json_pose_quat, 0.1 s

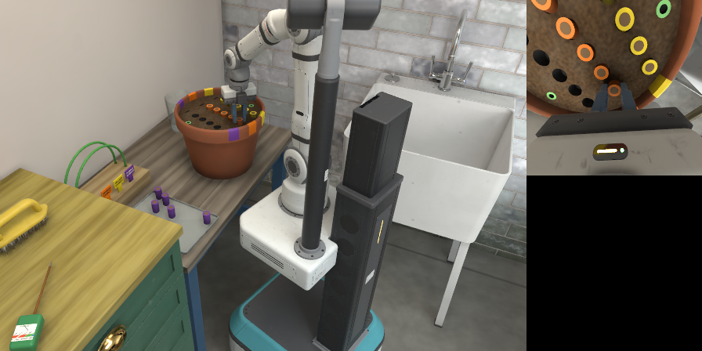R 406 -66 232, 1 0 -100, -51 -86 0, 22. Base. Camera -576 920 1046, 52 -60 -61, -75 -67 1
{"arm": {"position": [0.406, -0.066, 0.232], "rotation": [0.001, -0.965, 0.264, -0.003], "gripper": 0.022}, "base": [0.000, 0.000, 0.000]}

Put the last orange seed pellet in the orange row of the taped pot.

{"arm": {"position": [0.407, -0.067, 0.220], "gripper": 0.013}}
